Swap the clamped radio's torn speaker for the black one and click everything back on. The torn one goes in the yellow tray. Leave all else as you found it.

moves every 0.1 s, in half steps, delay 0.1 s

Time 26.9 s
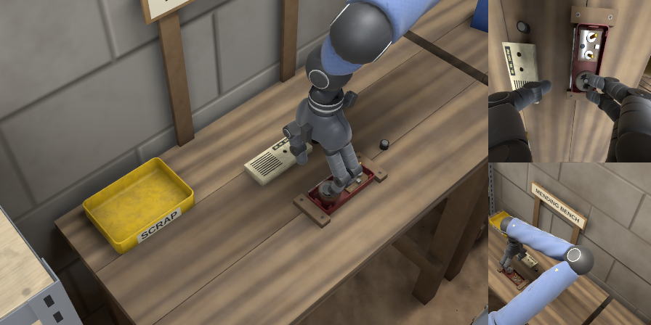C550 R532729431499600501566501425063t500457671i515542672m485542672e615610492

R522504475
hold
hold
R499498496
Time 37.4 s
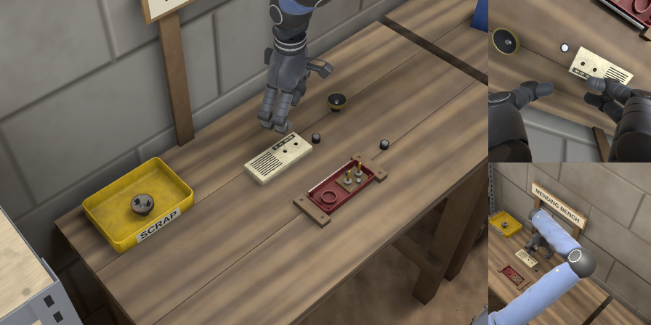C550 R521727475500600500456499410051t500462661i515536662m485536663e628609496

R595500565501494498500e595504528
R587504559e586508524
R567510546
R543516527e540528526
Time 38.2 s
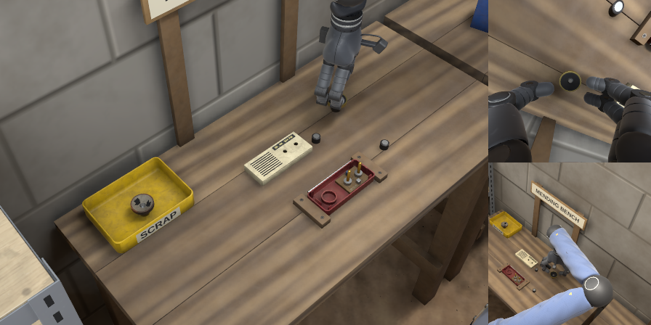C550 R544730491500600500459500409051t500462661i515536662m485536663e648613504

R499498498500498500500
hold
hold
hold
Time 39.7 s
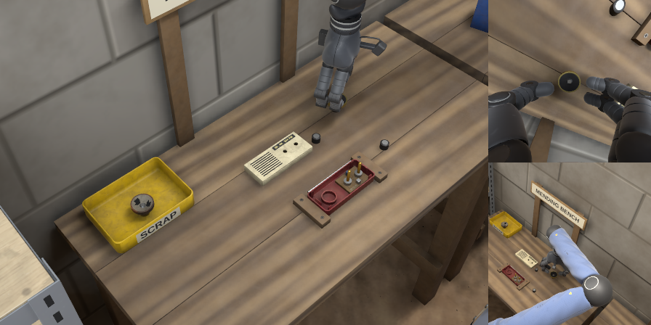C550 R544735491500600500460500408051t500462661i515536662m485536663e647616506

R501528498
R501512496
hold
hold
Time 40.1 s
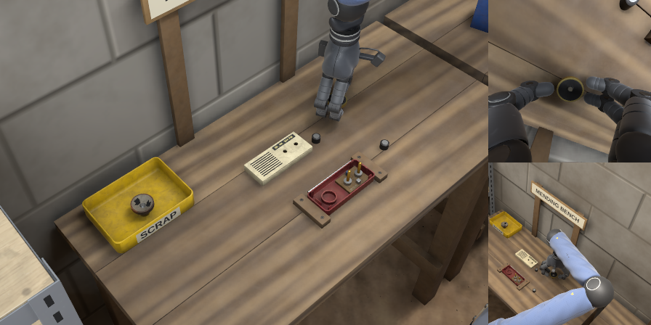C550 R544739491500600500460500408051t500462661i515536662m485536663e647618507

hold
hold
Rt500506498i500495498m500495498
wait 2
Rt500501499i500496499m500497499
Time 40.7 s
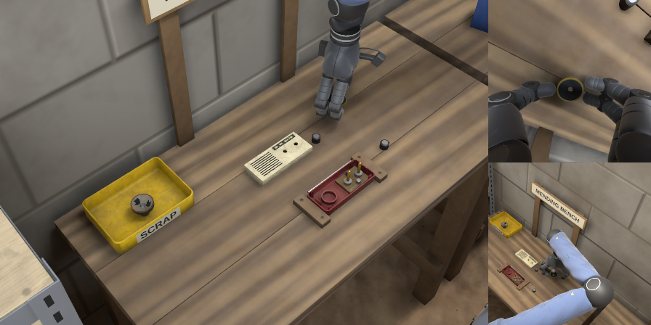C550 R544739491500600500460500408042t500467660i515532661m485532661e647618507

Ri500494499m500494499
Rt500503500
Rt500501500i500495500m500495500
Rt500502499i500499500m500499500
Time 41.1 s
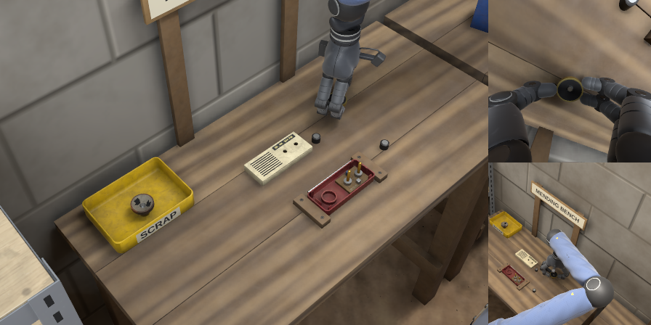C550 R544739491500600500460500408037t500468659i515528660m485528660e647618507

Rt500505498i500498499m500497499
Rt500508497i500496498m500495498
R499490498t500508497i500494497m500495497e501494496
R499476498t500508497i500493497m500493497
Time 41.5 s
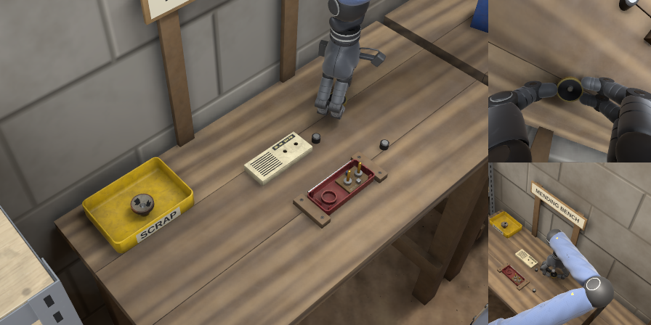C550 R544739491500600500460500408036t500469659i515527660m485528660e647618507

R498454494502500501500t500508497
R499434490505498505500i500494498
R497428474512492513500
R497440453523484525500e553466483
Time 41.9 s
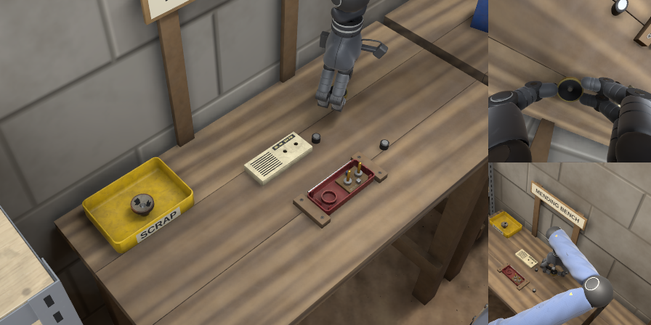C550 R544729490497600502461501408035t500469658i515527660m485528660e652612503

R495460439529476531500e551472484
R496474433532468533500e544480488
R494486433531466531500
R493492431531466529500
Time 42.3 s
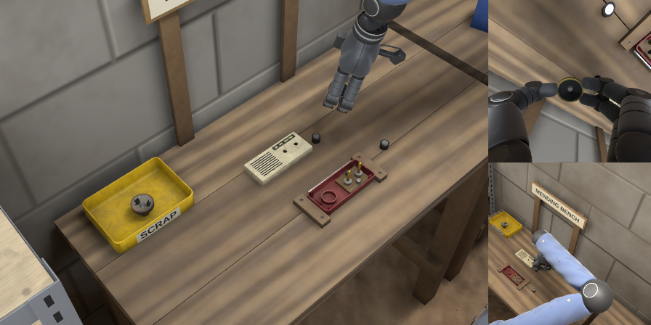C550 R543721478474594520477515404035t500469658i515527660m485528660e660606500

R493498429532466524500
R491498424531462522500
R490498418526458511500e476486488
R488498414517456493500e466482482
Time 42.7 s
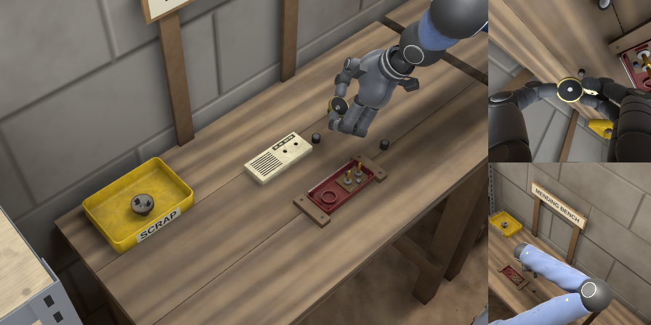C550 R541721464452582531498534406035t500469658i515527660m485528660e656603497

R485498415506458476500e460482482
R483498426496462464500e458488485
R484498436490464457500e457490487
R485500438488464456500e446494484
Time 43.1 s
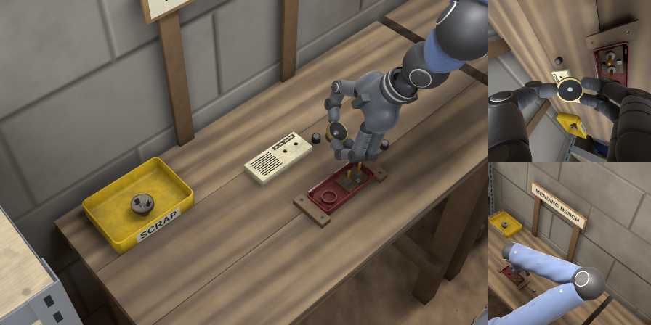C550 R538721447460589521531535412035t500469658i515527660m485528660e645598492

R485504438486466456500e431496482
R482508436486468456500e414498476
R483520438486474458500
R486536444488482466500
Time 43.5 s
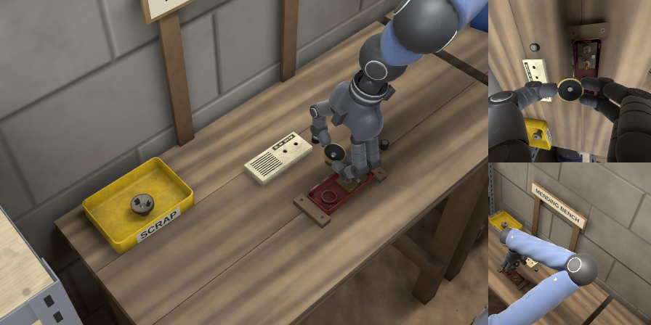C550 R535723434486599506560513421035t500469658i515527660m485528660e628597486

R491546461492490477500
R497548482495496489500
R501538496
R501518498
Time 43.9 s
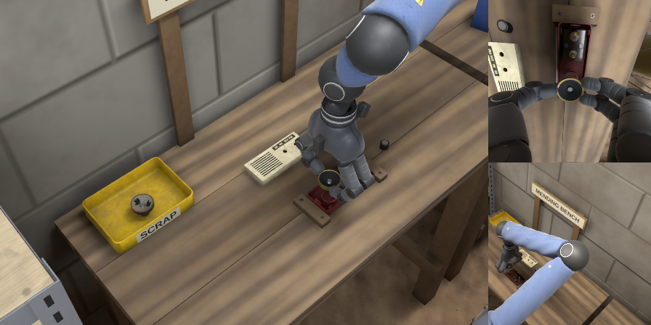C550 R534733428501600500566500425035t500469658i515527660m485528660e616602486

hold
hold
hold
hold
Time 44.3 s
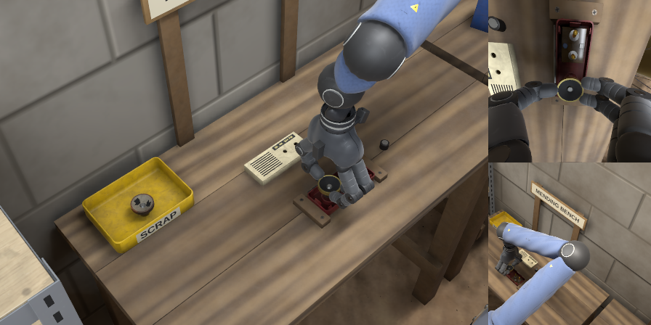C550 R534734428500600500566500425035t500469658i515527660m485528660e615602486

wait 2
R501502498e499498498
R503508497
R503510497
R501510498
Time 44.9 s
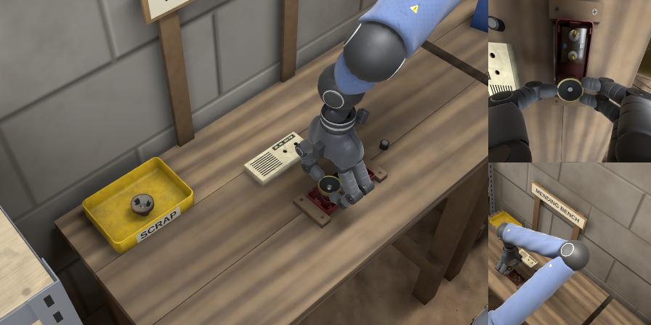C550 R535735428500600500566500425035t500469658i515527660m485528660e615602486

R499508498
R499506498
R499506498
R499504498
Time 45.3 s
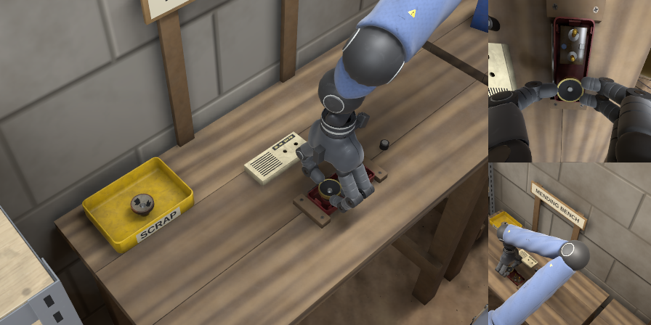C550 R535737428500600500566500424035t500469658i515527660m485528660e614604486

hold
R501500498
hold
hold
hold
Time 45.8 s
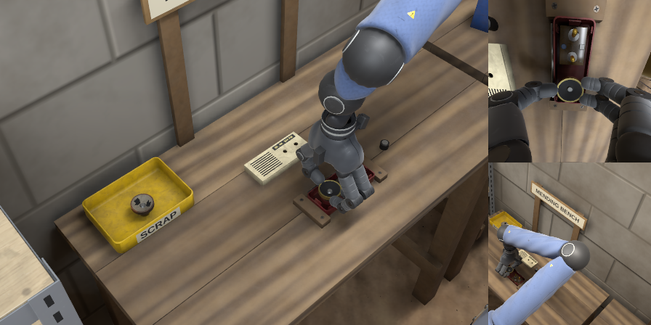C550 R535738428500600500565500424035t500469659i515527660m485527659e614604487

Rt500504498i500497499m500497499
R499498498t500500499i500499500m500499500
R499496498t500499500i500502500m500501500
Rt500498500i500503500m500503500
R499492496t500497500i500504500m500504500
R499488496t500494502i500509504m500509504
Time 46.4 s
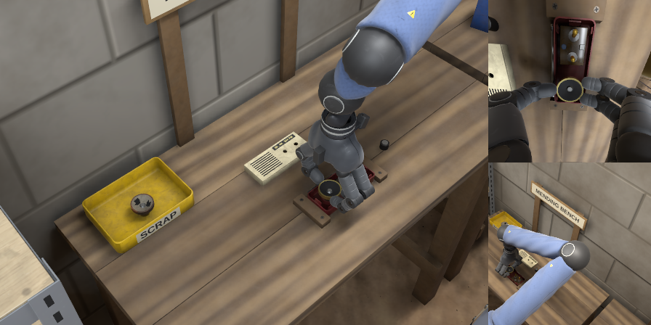C550 R535738428500600500566500424040t500467659i515529660m485529660e614604487

R499472498t500492509i500512512m500512512
R496460501t500492511
R480458518i500505506
R462468535e504490493
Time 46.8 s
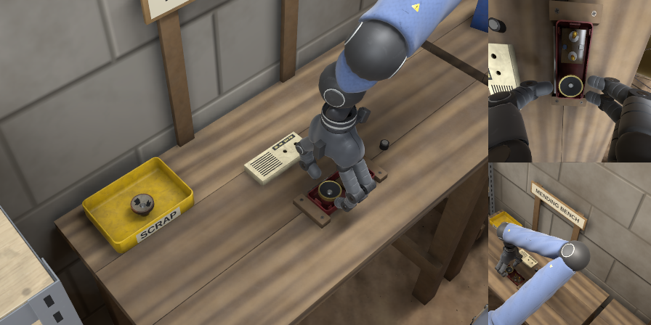C550 R534732428500600500565500424062t500457668i515542671m485542671e617601486

R438482559t500498501e490500494
R423494575t500499500e476510496
R419502581e467518501
R426510577502500501500e463520502
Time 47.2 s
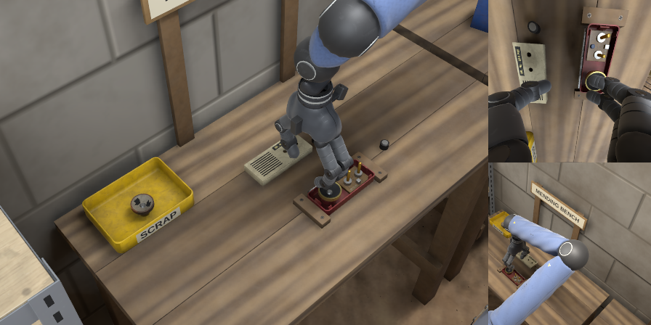C550 R521729442501600499566499425064t500455671i515542671m485542672e613602484

R445520557t500501500e466524503
R466526534e474524505
R485518514
hold
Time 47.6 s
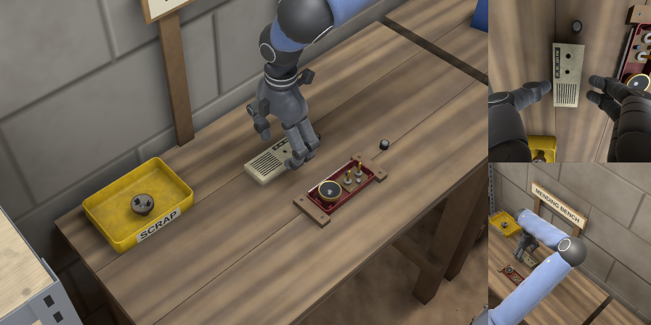C550 R511733453501600499566499425063t500456671i515542671m485542672e608606485

hold
R499498496
hold
hold
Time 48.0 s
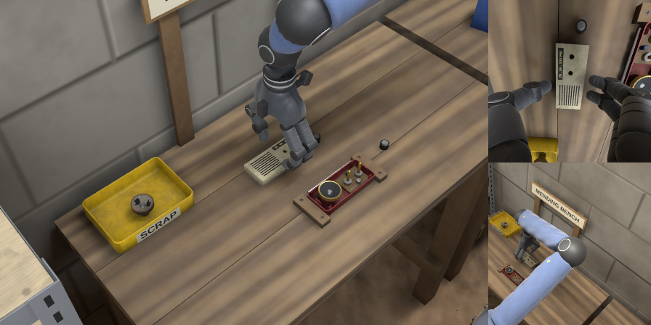C550 R510733453500600500566500424063t500456671i515542671m485542672e608606485

hold
hold
R501514498
R502530499
R500532500
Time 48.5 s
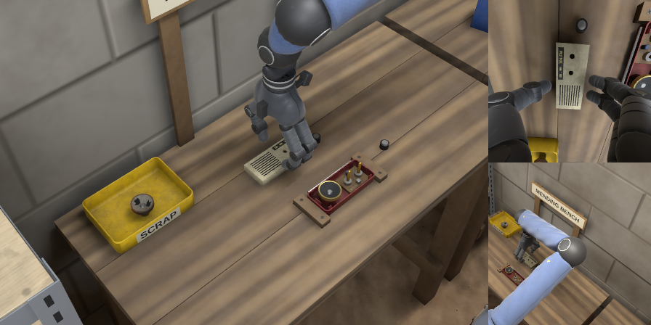C550 R511736453500600500566500424063t500456671i515542671m485542672e607608486

R499520498
R501510496
hold
hold
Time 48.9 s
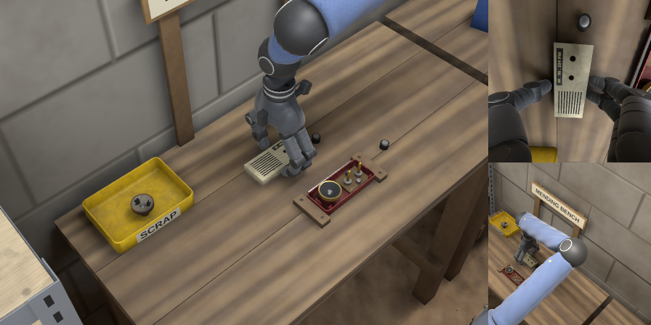C550 R511740453500600500566500424063t500456671i515542671m485542672e606609487

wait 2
R499500498t500504494i500495492m500495492
R499502498t500505492
R499504498t500504493i500495493m500496493
R499504498t500502500i500500501m500500501
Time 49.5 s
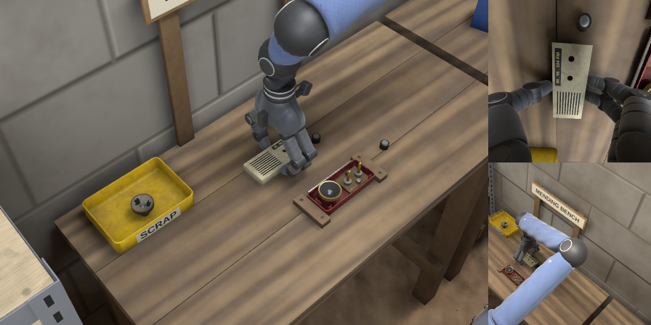C550 R511740453500600500566500424056t500460665i515538664m485538665e606610487

Rt500510502i500492500m500492500
Rt500523497i500483497m500483497
R499484496t500531489i500476492m500476492
R501468496t500531488
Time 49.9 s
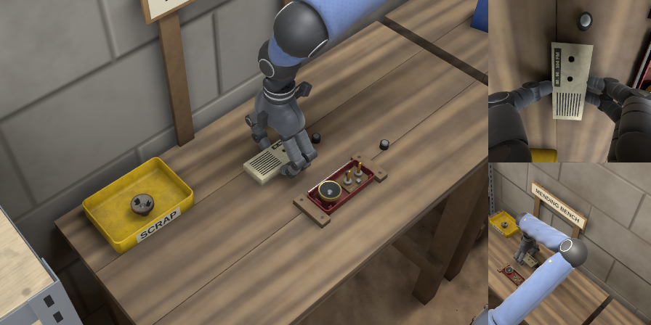C550 R511741453500600500566500424052t500462667i515536665m485536665e606610487

R503448495t500531484i500477490m500477490e517472487
R510438491
R533444476
R561460458
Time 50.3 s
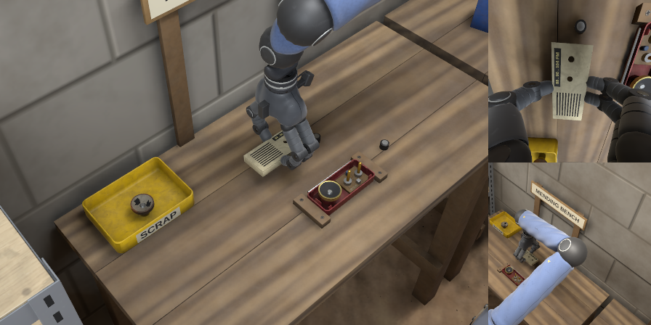C550 R512730452500600500566501424051t500462667i515535664m485535664e611603485

R586478443e554480508
R597490431e555482510
R597500431e549490511
R585504441e539498514
